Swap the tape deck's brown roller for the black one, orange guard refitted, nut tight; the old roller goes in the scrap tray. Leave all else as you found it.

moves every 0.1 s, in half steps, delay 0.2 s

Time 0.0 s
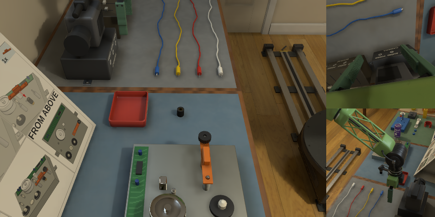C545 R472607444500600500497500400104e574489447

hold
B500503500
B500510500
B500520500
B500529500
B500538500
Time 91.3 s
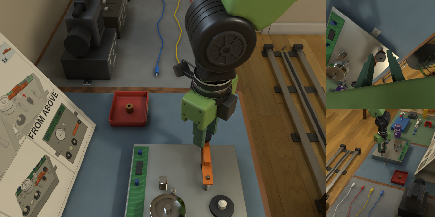C545 R520620344500600500561500580032e594468352

hold
hold
hold
hold
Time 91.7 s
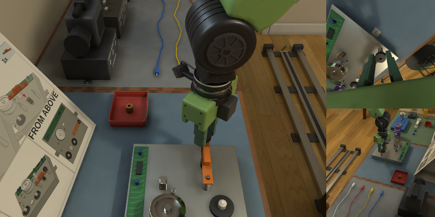C545 R520620344500600500560500580025e594468352

hold
hold
R500498500500522500500
R500498500500554500500
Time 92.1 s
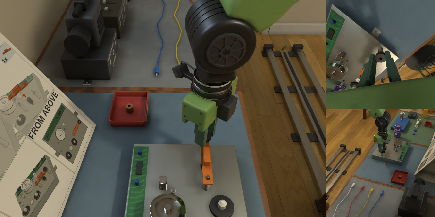C545 R520620344500600500560500580024e594468352

R500498500500574500500
R500498500500580500500
R500498500500580500500
R500498500500580500500
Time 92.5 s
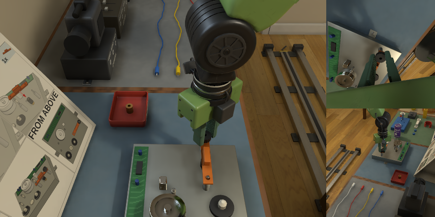C545 R520620344500600500588500548024e594468352

R500498500502580500500
R500498500502580500500
R500498500500578500500
R500498500500578500500
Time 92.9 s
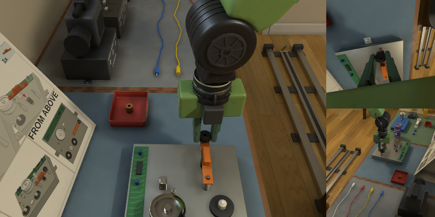C545 R520620344500600500599500488024e594468352

R500498500500580500500
R500498500500580500500
R500498500500580500500
R500498500500580500500
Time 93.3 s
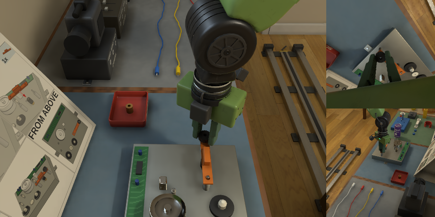C545 R520620344500600500575500434024e594468352

R500498500500580500500
R500498500500580500500
R500498500500580500500
R500498500500580500500
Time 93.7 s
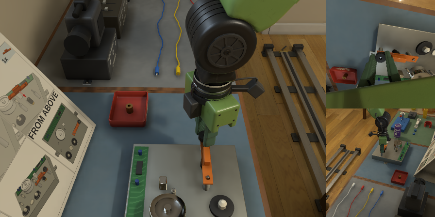C545 R520620344500600500523500403024e594468352

R500498500500580500500
R500498500500580500500
R500498500500580500500
R500498500500580500500
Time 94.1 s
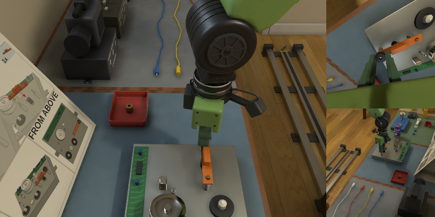C545 R520620344500600500462500407024e594468352

R500498500500578500500
R500498500500578500500
R500498500500580500500
R500498500500580500500
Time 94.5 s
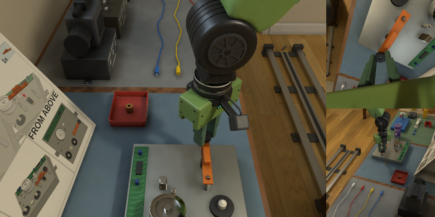C545 R520620344500600500416500445024e594468352

R500498500500580500500
R500498500500580500500
R500498500500580500500
R500498500500580500500
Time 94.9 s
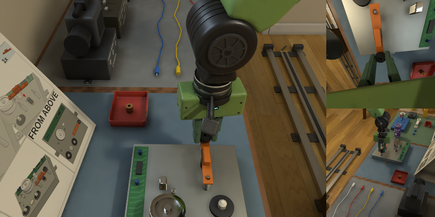C545 R520620344500600500400500504024e594468352

R500498500500580500500
R500498500500580500500
R500498500500580500500
R500498500500578500500
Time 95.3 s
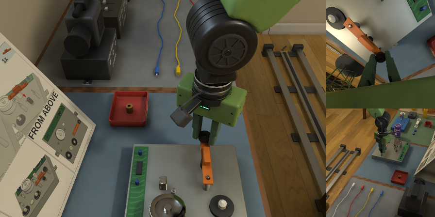C545 R520620344500600500421500561024e594468352

R500498500500552500500
R500498500500520500500
hold
hold
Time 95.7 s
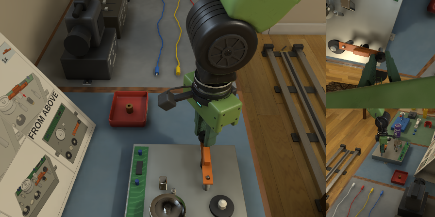C545 R520620344500600500456500590024e594468352

hold
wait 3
R500496502500500500510
R500496502500500500505
hold
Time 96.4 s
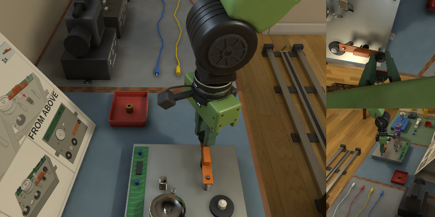C545 R520620344500600500456500590028e594468352

hold
R500496498500494500500
R500484500500480500500
R500480500500462500503
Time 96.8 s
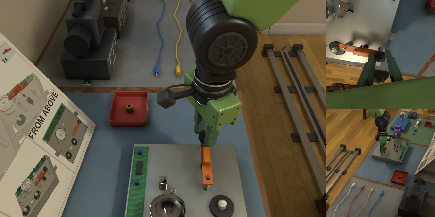C545 R520619344500600500455500589029e595468352

R500488500500440500500
R500496500500426500500
R500498500500422500500
R500500500500422500500
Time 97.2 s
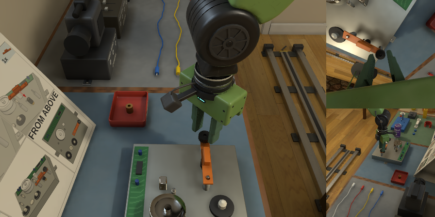C545 R520616344500600500422500563032e596466352

R500502500500422498500
R502500500500422498500
R500500500500420500500
R500500500500420500500
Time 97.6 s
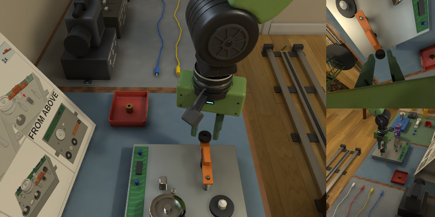C545 R520616344500600500400500508032e596467352

R500500500500422500500
R500500500500422500500
R500500500500422500500
R500500500500422500500
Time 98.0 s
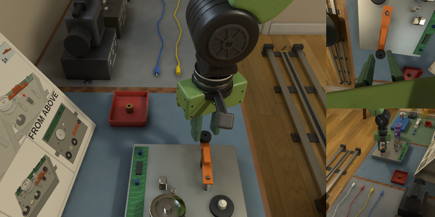C545 R520616344500600500414500449032e596466352

R500500500500422500500
R500500500500422500500
R500500500500422500500
R500498500500420500500
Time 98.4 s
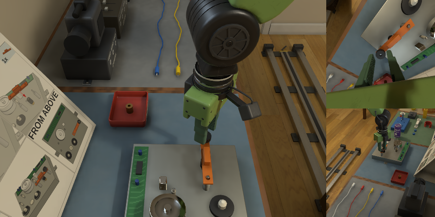C545 R520617344500600500458500409032e596466352

R500500500500420500500
R500500500500422500500
R500500500500422500500
R500500500500422500500
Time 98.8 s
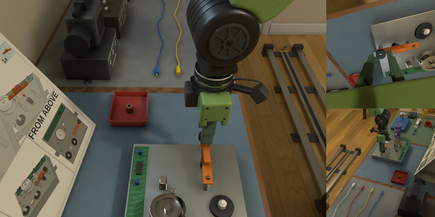C545 R520616344500600500517500401032e596466352

R500500500500422500500
R500500500500422500500
R500500500500422500500
R500500500500420500500
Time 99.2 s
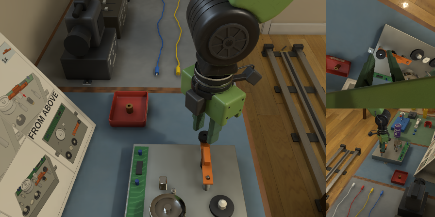C545 R520616344500600500570500428032e596466352

R500500500500420500500
R500500500500422500500
R500500500502422500500
R500500500502422500500
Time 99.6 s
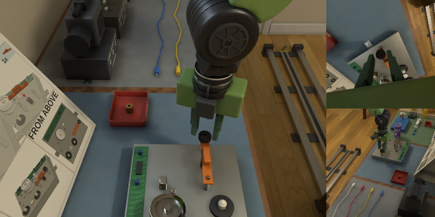C545 R520616344500600500598500481032e596466352

R500500500500422500500
R500500500500422500500
R500500500500422500500
R500502500500424500500
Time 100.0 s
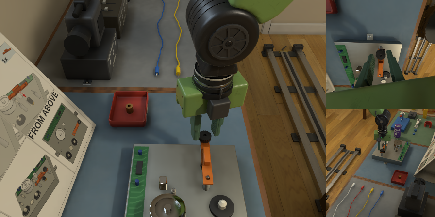C545 R520616344500600500592500540032e596466352

R500512502500438500500
R500520500500456500500
R500516500500476500500
R500506500500492500500
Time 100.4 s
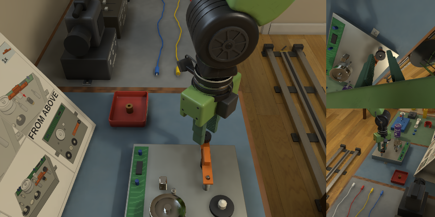C545 R520619344500600500563500577032e595468352

hold
R500502500500500500468
hold
hold
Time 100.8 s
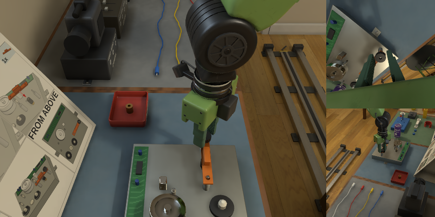C545 R520620344500600500560500580031e594468352

hold
hold
hold
R500498500500504500500
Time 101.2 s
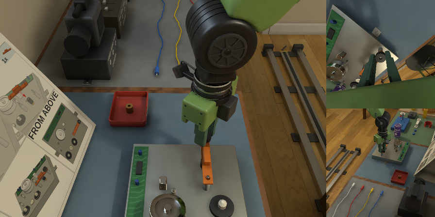C545 R520620344500600500560500580024e594468352

R500498500500532500500
R500498500500564500500
R500498500500578500500
R500498500500582500500
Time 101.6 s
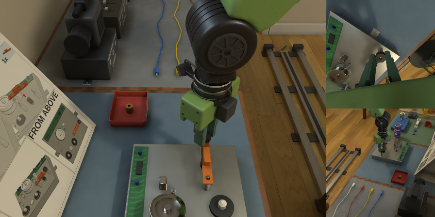C545 R520620344500600500578500563024e594468352

R500498500500582500500
R500498500500580500500
R500498500500580500500
R500498500500582500500
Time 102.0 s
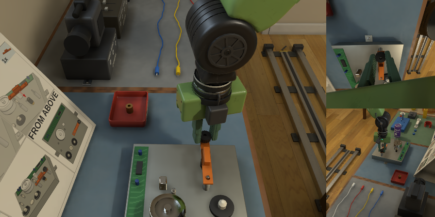C545 R520620344500600500600500505024e594468352

R500498500500582500500
R500498500500582500500
R500498500500582500500
R500498500500580500500
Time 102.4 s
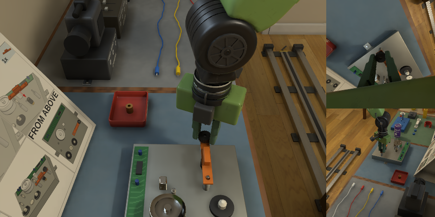C545 R520620344500600500584500446024e594468352

R500498500500580500500
R500498500500582500500
R500498500500582500500
R500498500500582500500
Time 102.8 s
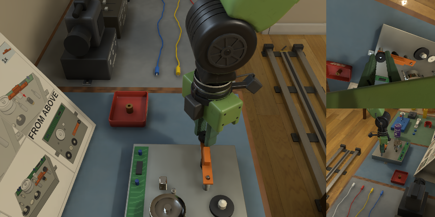C545 R520620344500600500537500407024e594468352

R500498502500580500500
R500498502500580500500
R500498500500582500500
R500498500500582500500
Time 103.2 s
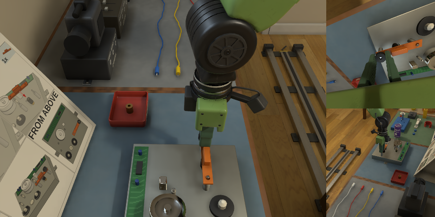C545 R520620344500600500476500403024e594468352

R500498502500582500500
R500498502500582500500
R500498502500580500500
R500498502500580500500
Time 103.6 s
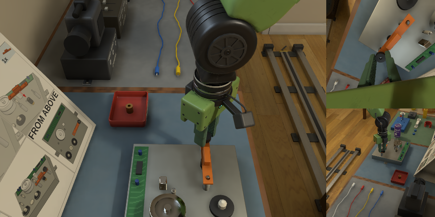C545 R520620344500600500423500436024e594468352

R500498502500582500500
R500498502500582500500
R500498502500580500500
R500498502500580500500
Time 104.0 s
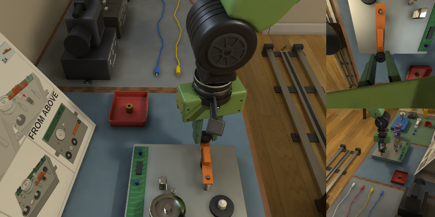C545 R520620344500600500400500493024e594468352

R500498502500582500500
R500498502500582500500
R500498502500582500500
R500498502500582500500
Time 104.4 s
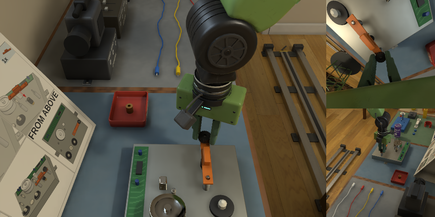C545 R520620344500600500415500553024e594468352

R500498502500566500500
R500498502500532500500
hold
hold
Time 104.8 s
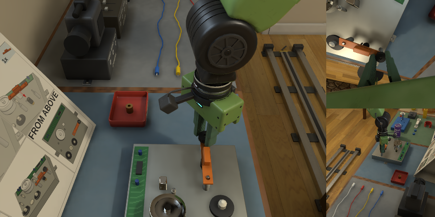C545 R520620344500600500447500585024e594468352

R500498502500500500510
R500498502500500500507
hold
hold
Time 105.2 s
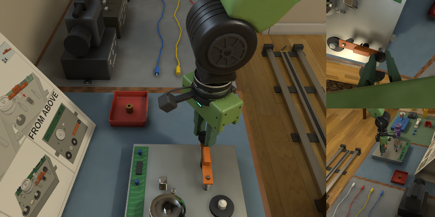C545 R520620344500600500447500585033e594468352

R500500498500498500500
R500488500500486500500
R500478500500468500500
R502482500500448500500
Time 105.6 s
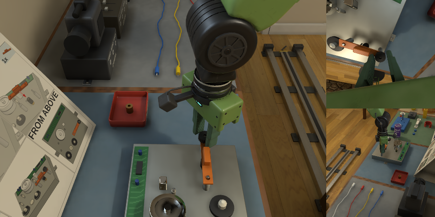C545 R520619344500600500444500583031e595467352

R500494500500430500500
R500498500500422500500
R500498500500420500500
R500500500500420500500
